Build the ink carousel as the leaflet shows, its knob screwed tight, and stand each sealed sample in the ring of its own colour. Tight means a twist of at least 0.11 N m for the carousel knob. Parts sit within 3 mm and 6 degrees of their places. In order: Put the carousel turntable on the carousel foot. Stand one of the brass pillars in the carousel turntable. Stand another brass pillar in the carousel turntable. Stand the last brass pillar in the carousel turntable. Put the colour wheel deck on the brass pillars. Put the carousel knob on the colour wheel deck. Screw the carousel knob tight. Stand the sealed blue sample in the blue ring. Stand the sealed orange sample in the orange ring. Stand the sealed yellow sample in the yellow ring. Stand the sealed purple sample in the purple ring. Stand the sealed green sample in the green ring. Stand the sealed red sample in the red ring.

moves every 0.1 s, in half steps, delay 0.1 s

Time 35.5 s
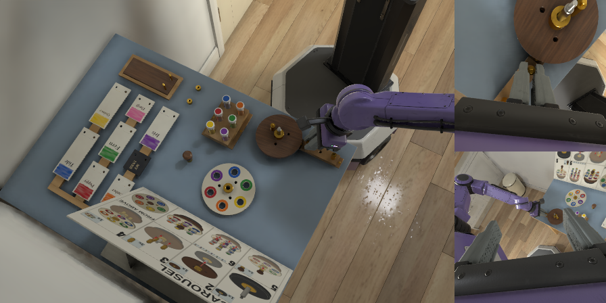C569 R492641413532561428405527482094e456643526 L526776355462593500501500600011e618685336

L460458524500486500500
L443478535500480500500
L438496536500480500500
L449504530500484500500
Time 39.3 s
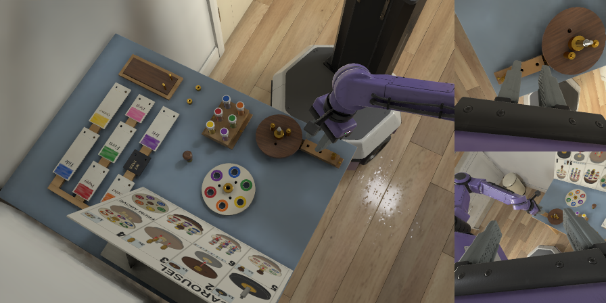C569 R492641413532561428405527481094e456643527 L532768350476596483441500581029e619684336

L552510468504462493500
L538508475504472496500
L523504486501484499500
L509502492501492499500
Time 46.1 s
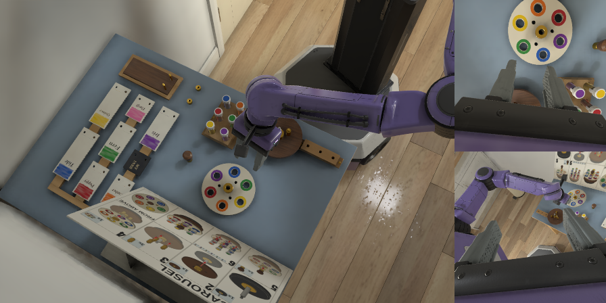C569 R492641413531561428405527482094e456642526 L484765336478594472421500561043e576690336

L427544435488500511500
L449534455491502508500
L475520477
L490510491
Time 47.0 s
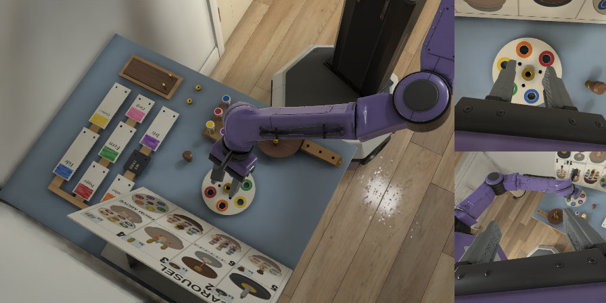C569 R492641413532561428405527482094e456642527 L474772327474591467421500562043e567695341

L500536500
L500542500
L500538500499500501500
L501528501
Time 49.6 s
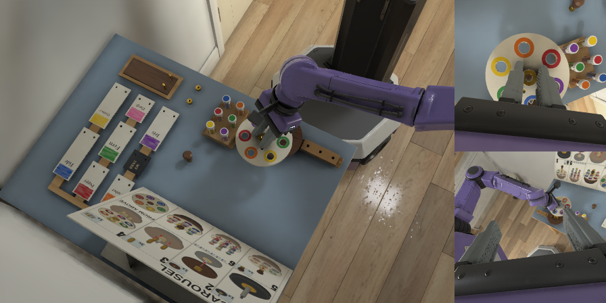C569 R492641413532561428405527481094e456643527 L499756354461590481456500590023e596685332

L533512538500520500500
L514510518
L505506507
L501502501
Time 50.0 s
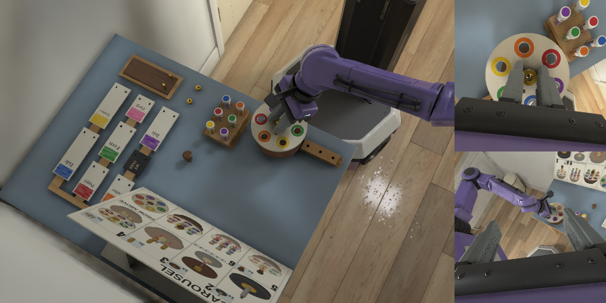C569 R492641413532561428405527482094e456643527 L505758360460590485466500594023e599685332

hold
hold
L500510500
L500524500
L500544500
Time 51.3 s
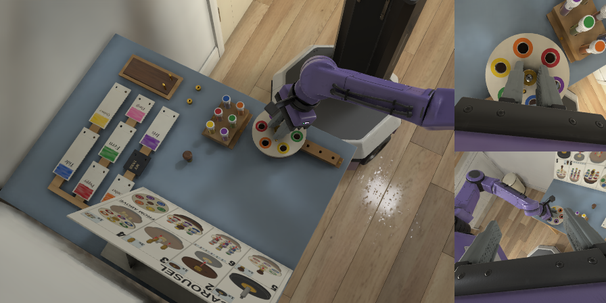C569 R492641413532561428405527482094e456643527 L505768360459590485466500594025e598689333

L500504500501500499512
hold
hold
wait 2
L500488500
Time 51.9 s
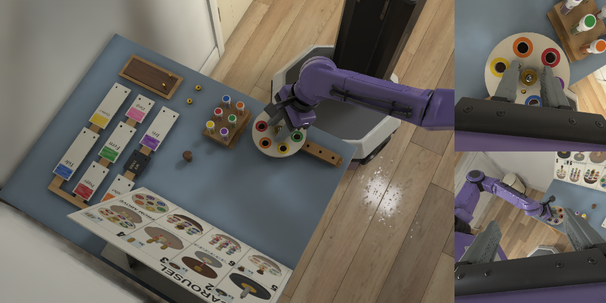C569 R492641413532561428405527482094e456643527 L505769360460591486466500594035e597689333

L496476499
L474464496
L448462489
L411468483e432500504
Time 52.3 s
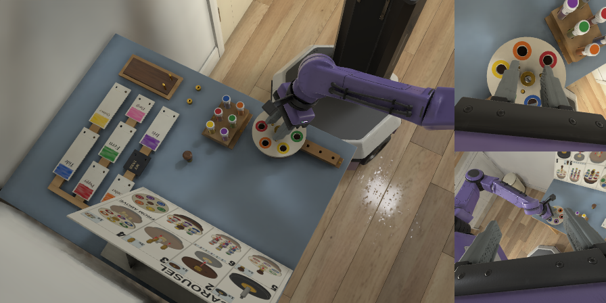C569 R492641413531561428405527482094e456643527 L500763359460590485466500594035e595687333

L385480479500500500508
L368490474
L364498473500498500500
L364510473
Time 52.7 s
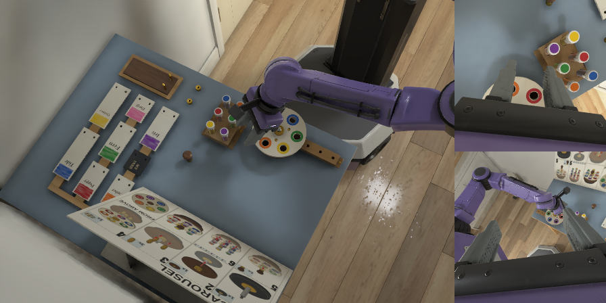C569 R492641413531561428405527482094e456643526 L479762355461591485465500594043e579688335

L365520474
L370530475
L374534477
L397530481
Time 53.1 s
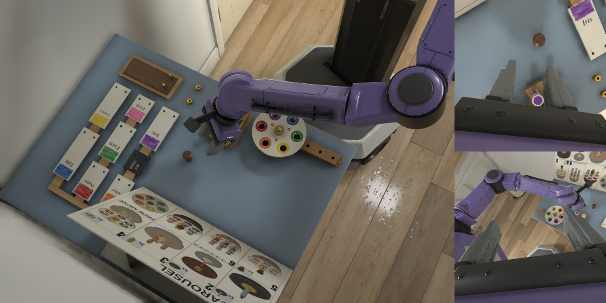C569 R492641413531561428405527482094e456642526 L459766351461591486465500594043e560692344

L427522486
L460510491
hold
hold
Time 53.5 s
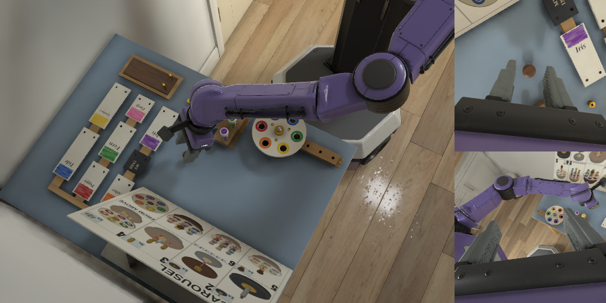C569 R492641413532561428405527482094e456643526 L449769349461591485465500594043e551694351

hold
hold
L500502500
hold
L500502500
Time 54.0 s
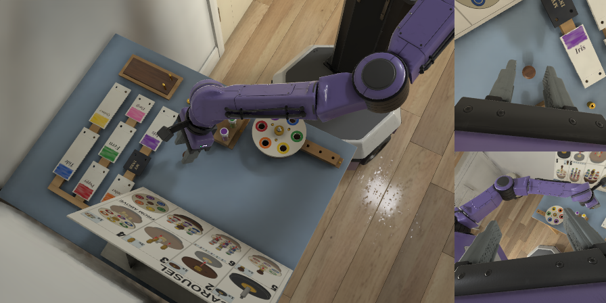C569 R492641413532561428405527482094e456643527 L449769349460591485465500594043e551694351

L500510500
L500524500
L500538500
L500546500
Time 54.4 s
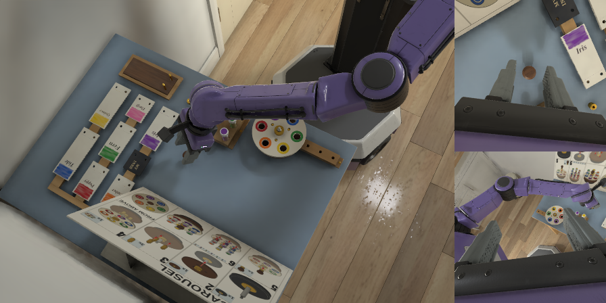C569 R492641413532561428405527482094e456643527 L449771349460591485465500594043e551696352

L501540501
L501528501
L500514500
L500506500
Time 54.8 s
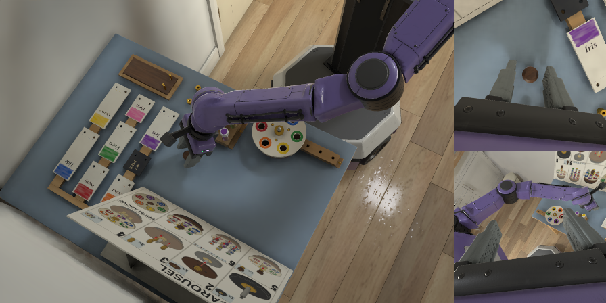C569 R492641413532561428405527482094e456643527 L449778349460591485465500594043e550699354

hold
L500500500500500500460
L500500500500498500460
L500500500500498500466
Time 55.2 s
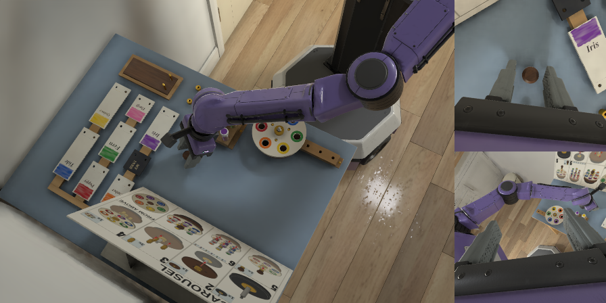C569 R492641413532561428405527482094e456643526 L449778349460591485465500594023e550699354

hold
hold
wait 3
L504488501
L513472503
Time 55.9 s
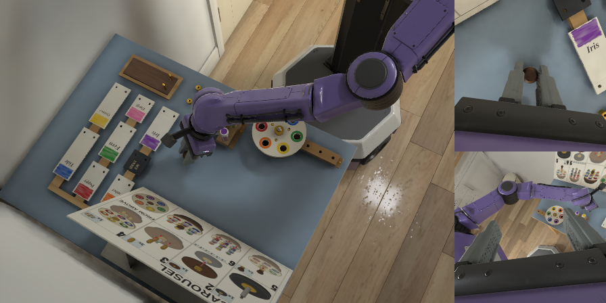C569 R492641413532561428405527482094e456643527 L449778349460591485464500593023e550699354

L539452508
L566436513500498500500e564466437
L593426516500496500500
L608422520501494499500
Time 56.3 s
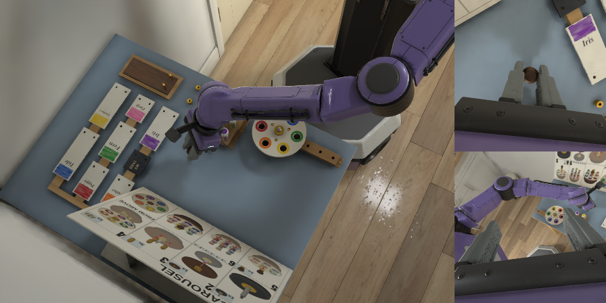C569 R492641413532561428405527481094e456643527 L456770351460590484464500593023e559694345

L617426521501494499500
L620432524501494499500
L625452525501494499500
L632474526501494499500
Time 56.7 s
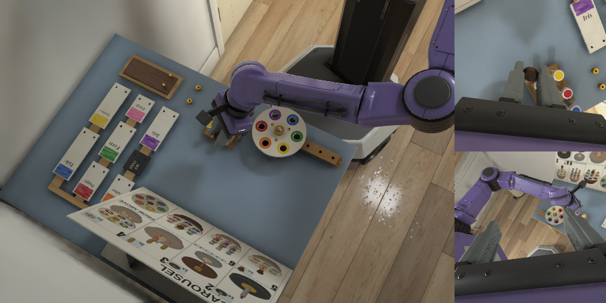C569 R492641413532561428405527481094e456643527 L478757355460590483460500592023e576686335

L636492527500494497500
L635500526500494497500
L613502523500494497500e589496490
L586502517501496499500
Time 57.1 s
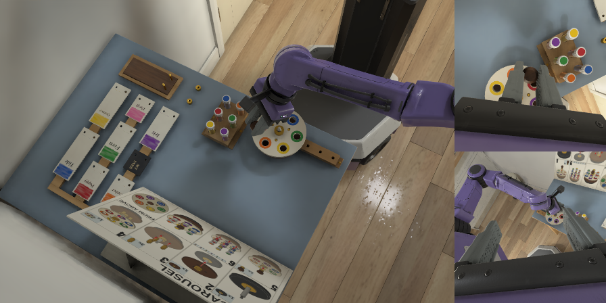C569 R492641413532561428405527481094e456643527 L498755359461590482458500591023e593683332

L549502511
hold
L506502502
hold
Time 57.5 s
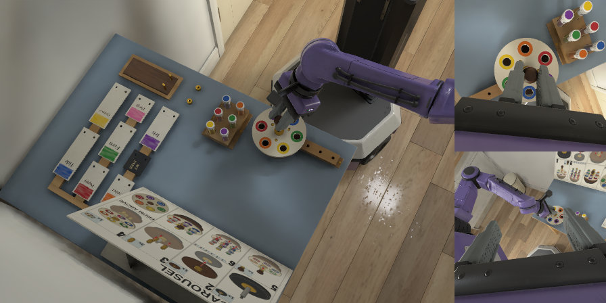C569 R492641413532561428405527482094e456643527 L506756361462591481456500590023e598684332

hold
hold
L500506500
L500514500
L500522500
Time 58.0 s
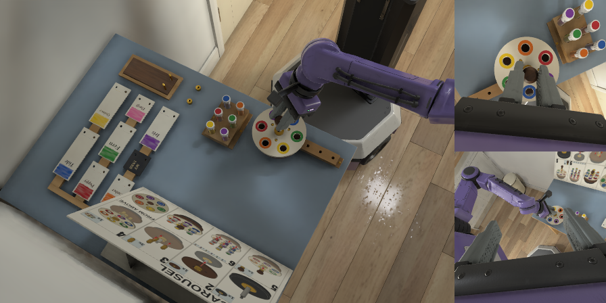C569 R492641413532561428405527482094e456643527 L506757361462591481456500590023e598684332

L500526500
L501522499
L501516499
L500508500
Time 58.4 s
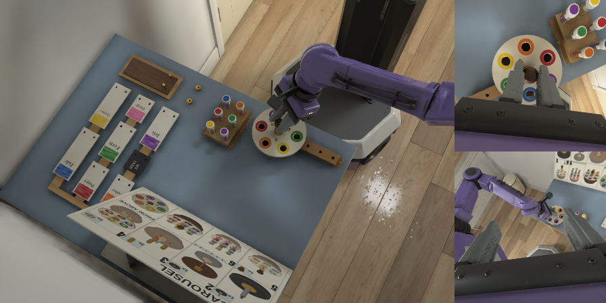C569 R492641413532561428405527482094e456643527 L506761361462591482456500590023e598686332

hold
hold
hold
L500504500500500500516
hold
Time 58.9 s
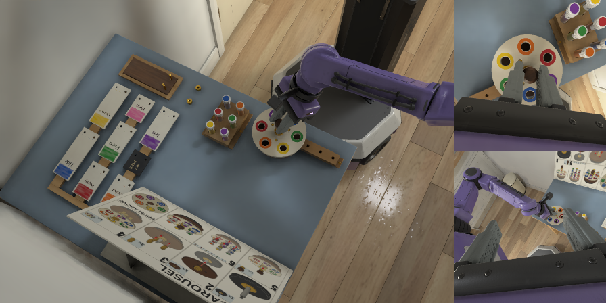C569 R492641413532561428405527481094e456643527 L507761361462591481456500590038e598686332

hold
L499500499
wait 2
L500500500500496497500
L503500500504492493500
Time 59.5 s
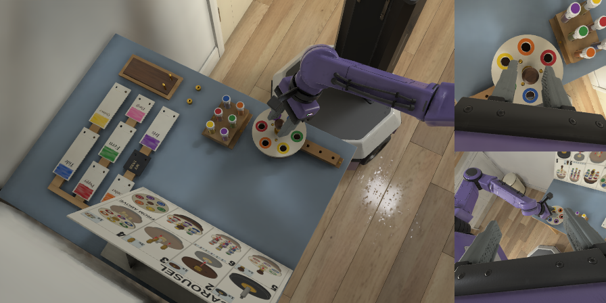C569 R492641413532561428405527482094e456643527 L506761360462591481456500590039e597686332

L503502500508484485500
L503502500512476481500
L503504500516472476500
L503502500518468473500
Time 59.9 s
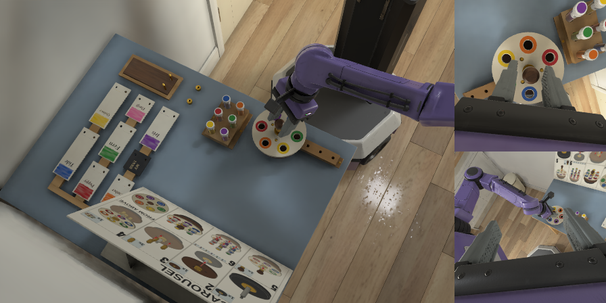C569 R492641413531561428405527482094e456643527 L507761360471594482448500585039e593685332

L503502500520466472500
L503502503521466473500
L503502503523468475500
L502502504521470479500
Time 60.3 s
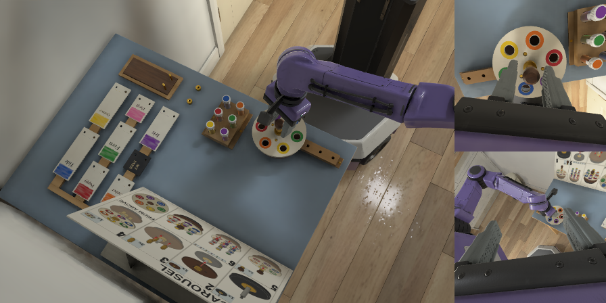C569 R492641413531561428405527482094e456643527 L507762361491599492430500572039e586685333

L500500503517476483500
L502500504512484489500
L501500501508492494500
hold
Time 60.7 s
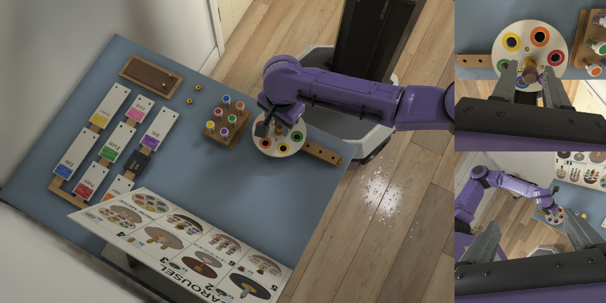C569 R492641413532561428405527482094e456643527 L507762361500600500423500563039e584686334

hold
hold
L500500500500458500500
L500500500500418500500e504522504
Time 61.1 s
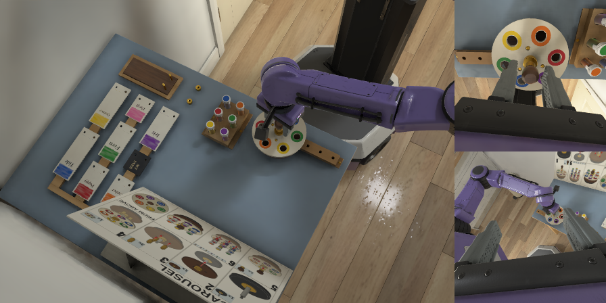C569 R492641413532561428405527482094e456643527 L507762361500600500422500563039e584686334

L500500500500384500500
L500500500500376500500
L501500499499374499500
L500500500499374499500
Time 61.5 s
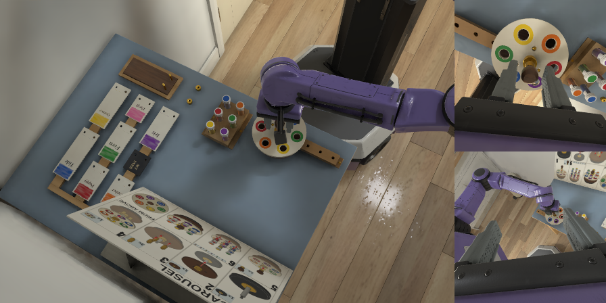C569 R492641413532561428405527482094e456642527 L507762361500600500400500504039e585691334

L500498500500374500500
L500500500500374500500e509532508
L500500500500374500500
L500500500500380500500
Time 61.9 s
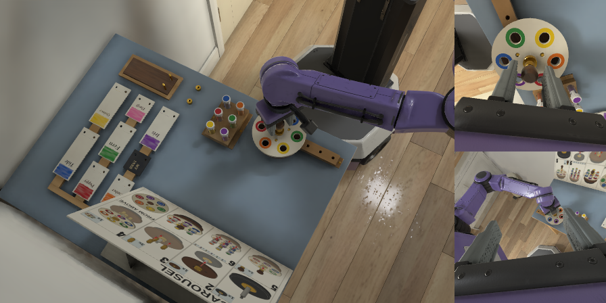C569 R492641413532561428405527482094e456642527 L507762361500600500424500435039e587695336

L500500500500414500500
hold
hold
L500500500500498500462
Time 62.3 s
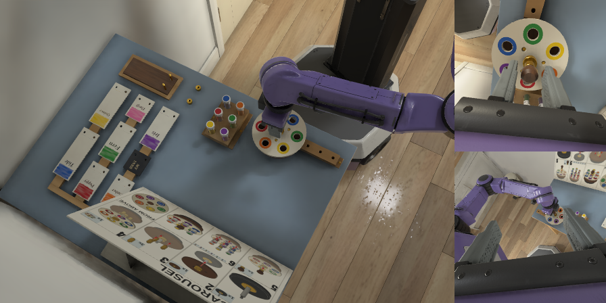C569 R492641413532561428405527482094e456642527 L507762361500600500461500408039e587698336

hold
hold
hold
L501500499500508500500
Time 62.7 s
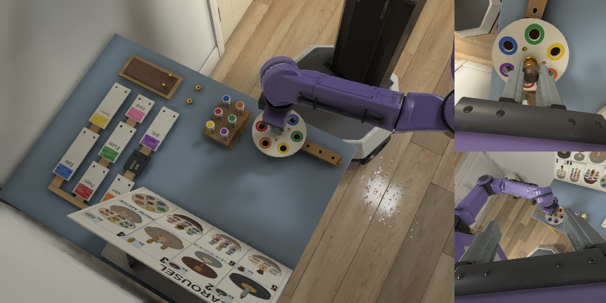C569 R492641413532561428405527482094e456642527 L507762361500600500461500408023e587698336

L500500500500546500500
L500502500500592500500
L500502500500626500500
L501504499500638500500
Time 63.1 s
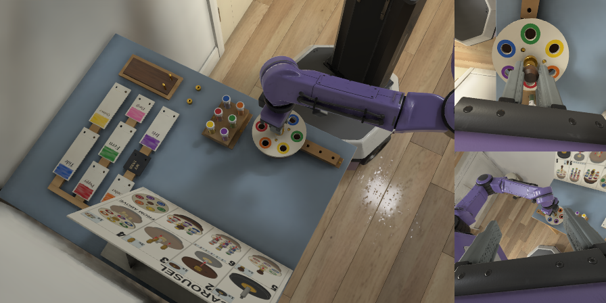C569 R492641413531561428405527482094e456642527 L507762361500600500427500431023e586695335

L500504497500640500500e493474493
L500504497500642500500
L500504497499642499500
L500504497499642499500
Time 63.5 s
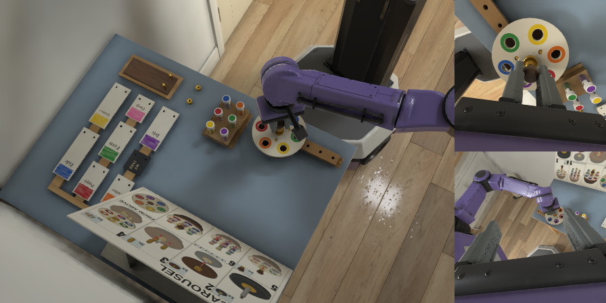C569 R492641413532561428405527481094e456643527 L508762361500600500400500507023e585690334

L500504497499642499500
L500504497500642500500e489476498
L500504497500642500500
L499504499500642500500
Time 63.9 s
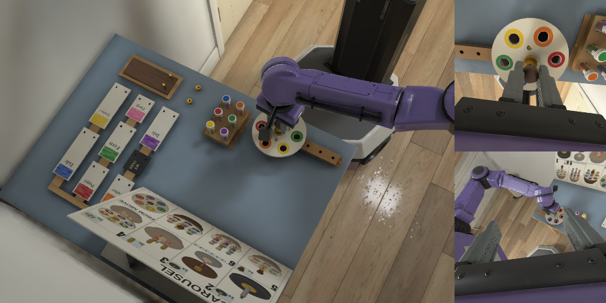C569 R492641413531561428405527481094e456643527 L508762361500600501438500578023e584685333

L499504499499642501500
L499504499499642501500
L499504499499642501500e493476499
L499504499500642500500
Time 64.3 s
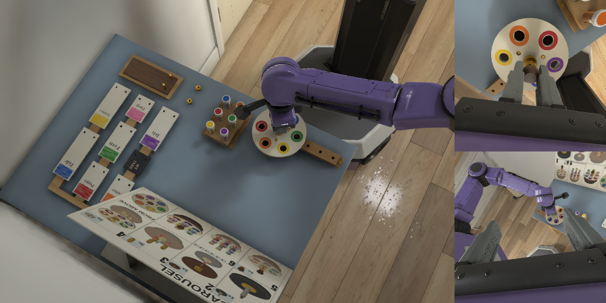C569 R492641413531561428405527481094e456643527 L508762361500600500516500599023e582680333

L499504499500642500500
L499504499500642500500
L499504499499642501500e492478501
L499504499499642501500
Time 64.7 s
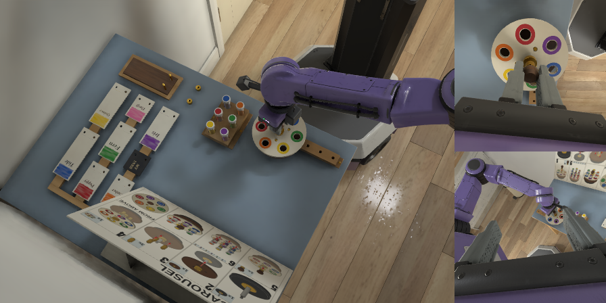C569 R492641413531561428405527482094e456643527 L508762361500600500584500555023e580676333

L499504499499642501500
L499504499500642500500
L499504499500642500500
L500504500500642500500e489482504
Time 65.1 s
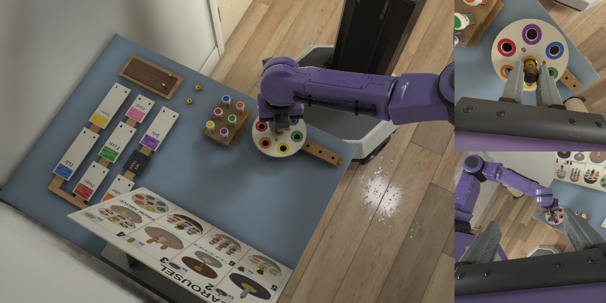C569 R492641413531561428405527482094e456643526 L508762361500600500597500475023e578671334

L500504500499642501500
L500504500500634500500
L500504500500596500500
L500504500500552500500
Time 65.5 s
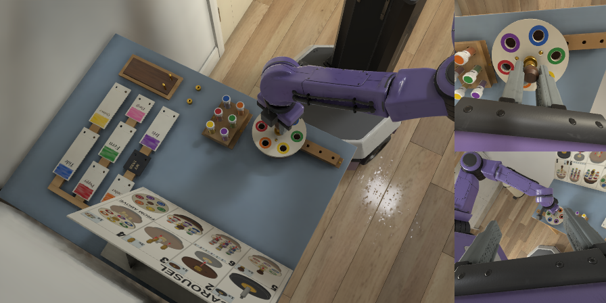C569 R492641413532561428405527482094e456643527 L507762361500600500552500415023e577668334

hold
hold
hold
L500504500500498500514
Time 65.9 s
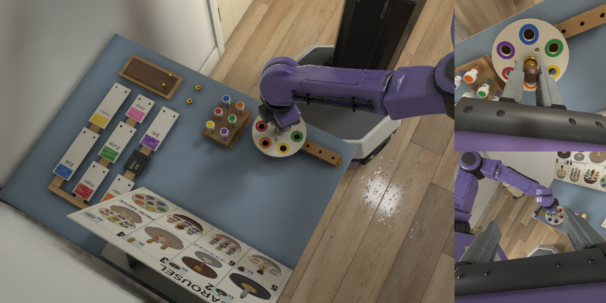C569 R492641413532561428405527482094e456643527 L507762361500600500545500411023e576668334

L500504500500498500512
hold
hold
L500498500500492500500
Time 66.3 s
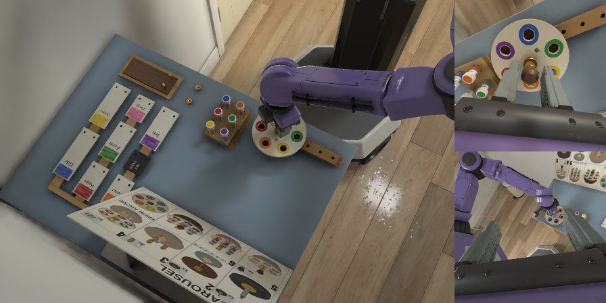C569 R492641413532561428405527482094e456643526 L507763361500600500546500411035e576668334

L500498500500456500500
L500500500500412500500
L500500500500378500500e512524495
L500500500500366500500
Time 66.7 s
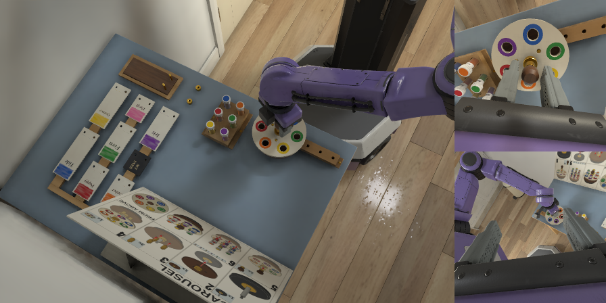C569 R492641413532561428405527482094e456643526 L507763361500600500570500429035e577670334

L500500500500362500500
L500500500499362501500
L500500500500362500500
L500500500500362500500
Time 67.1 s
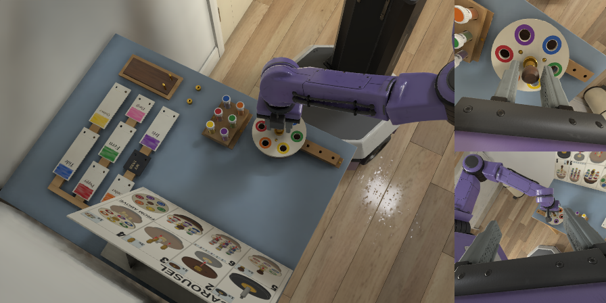C569 R492641413532561428405527482094e456643526 L507763361500600500599500511035e579673334

L500500500500362500500e513530498
L501500499500362500500
L500500500499362501500
L500500500499362501500
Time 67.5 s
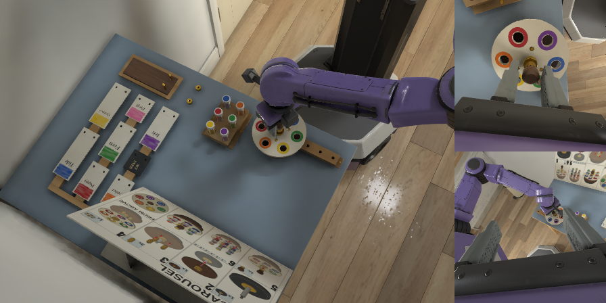C569 R492641413532561428405527481094e456643527 L507763361500600500568500573035e581678333

L501500501500362500500
L500500500500362500500
L500500500500362500500
L500500500500362500500e509530502
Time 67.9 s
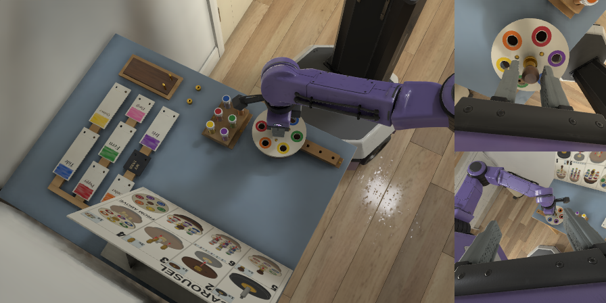C569 R492641413532561428405527482094e456643527 L507763361500600500484500599035e582682333

L500500500500362500500
L500502500500362500500
L500500500500364500500
L500500500500364500500
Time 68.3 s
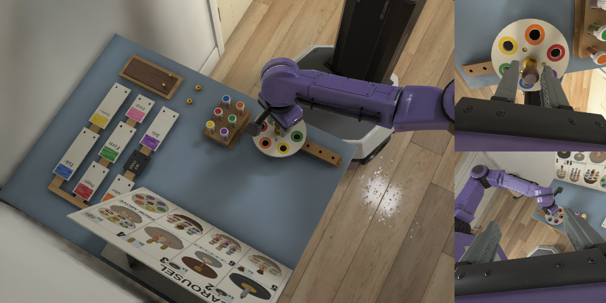C569 R492641413532561428405527482094e456643527 L507763361500600500423500564035e584687334

L500500500500362500500e512532505
L500500500500362500500
L501500501500362500500
L501500501500362500500
